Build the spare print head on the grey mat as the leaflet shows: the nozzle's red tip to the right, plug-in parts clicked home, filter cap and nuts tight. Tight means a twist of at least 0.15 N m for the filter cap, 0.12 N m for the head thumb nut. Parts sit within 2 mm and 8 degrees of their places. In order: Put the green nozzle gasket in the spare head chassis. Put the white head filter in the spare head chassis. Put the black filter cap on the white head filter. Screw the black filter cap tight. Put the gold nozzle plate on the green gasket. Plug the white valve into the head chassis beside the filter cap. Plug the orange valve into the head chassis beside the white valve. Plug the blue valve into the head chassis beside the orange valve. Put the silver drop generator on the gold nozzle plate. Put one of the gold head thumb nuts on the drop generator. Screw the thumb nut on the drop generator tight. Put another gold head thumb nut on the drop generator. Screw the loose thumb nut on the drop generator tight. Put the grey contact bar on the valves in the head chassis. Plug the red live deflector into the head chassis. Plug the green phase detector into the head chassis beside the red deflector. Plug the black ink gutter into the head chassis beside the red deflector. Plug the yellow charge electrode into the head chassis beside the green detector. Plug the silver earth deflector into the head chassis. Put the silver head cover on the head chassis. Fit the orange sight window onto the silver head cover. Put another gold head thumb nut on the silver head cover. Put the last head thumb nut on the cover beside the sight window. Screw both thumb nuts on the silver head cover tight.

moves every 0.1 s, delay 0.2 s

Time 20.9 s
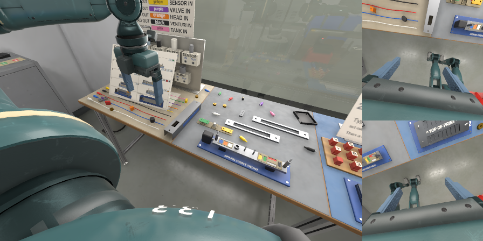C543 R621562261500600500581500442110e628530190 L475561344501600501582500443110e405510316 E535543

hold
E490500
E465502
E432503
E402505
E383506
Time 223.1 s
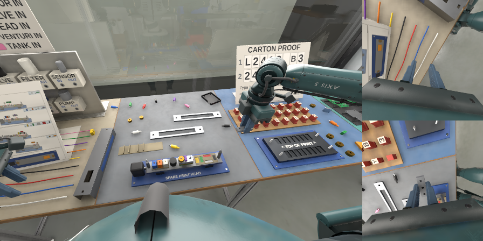C545 R560598339500600500515500401017e619538293 L378606288500600500539500408033e368542216 E492545

L438504487500494501500e503502489
L439504487500495501503
L439504487500495501500
L443505488500494501500
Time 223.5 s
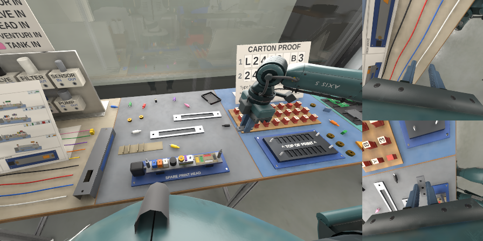C545 R560598339500600500515500401017e619538293 L354608283501600500546500411036e370543210 E492545

L452507491500495501500
L466511494500497501500
L483515498
L495513501
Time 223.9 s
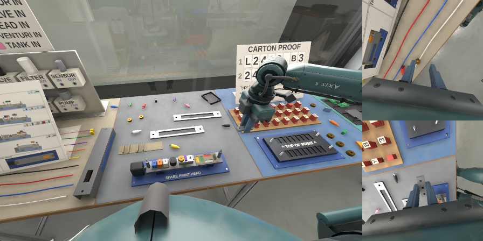C545 R560598339500600500515500401017e619538293 L332611277500600500552500415036e369542214 E492545

L499507502
L500503501
hold
hold
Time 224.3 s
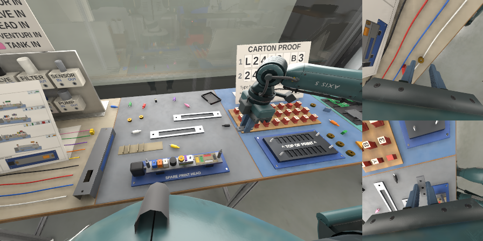C545 R560598339500600500515500401017e619538293 L331615278500600500552500415036e368542215 E492545

hold
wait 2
L498513500
L496525501500500499500
L496526501
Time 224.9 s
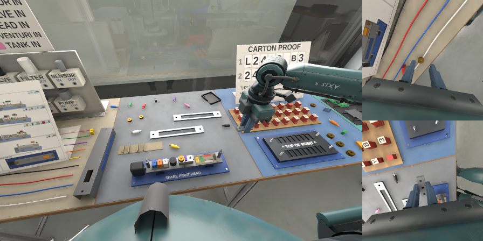C545 R560598339500600500515500401017e619538293 L330619278500600500552500415036e368542216 E492545

L498520500
L499511500
hold
hold
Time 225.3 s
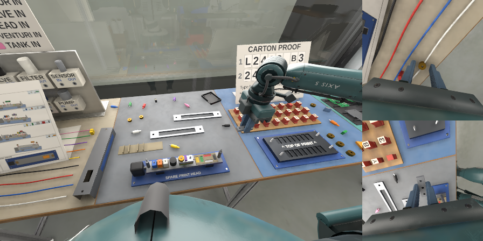C545 R560598339500600500515500401017e619538293 L329626278501600500552500415036e368543220 E492545

hold
L501501500
L501502500
L500504500
L500504500
L500500500
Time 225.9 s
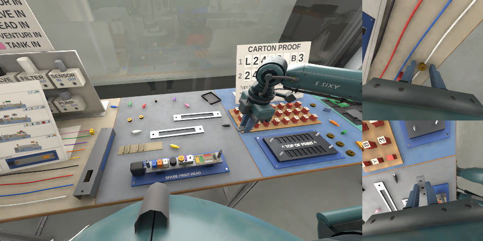C545 R560598339500600500515500401017e619538293 L330627278500600500552500415036e368543221 E492545

hold
hold
hold
hold
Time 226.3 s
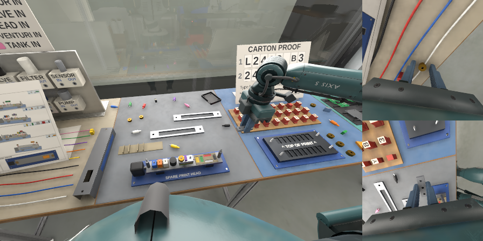C545 R560598339500600500515500401017e619538293 L330627278500600500552500415036e368543220 E492545

hold
L500500500500500500492
hold
L500499500
L500499500500500501492
hold
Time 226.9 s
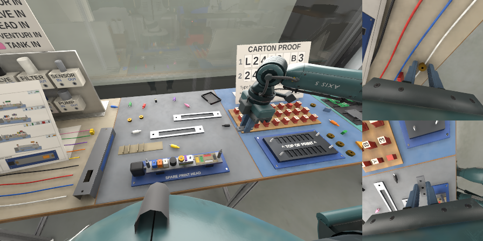C545 R560598339500600500515500401017e619538293 L330627278500600500552500415028e368543220 E492545

L500500500500500500492
hold
L500500500500500500492
hold
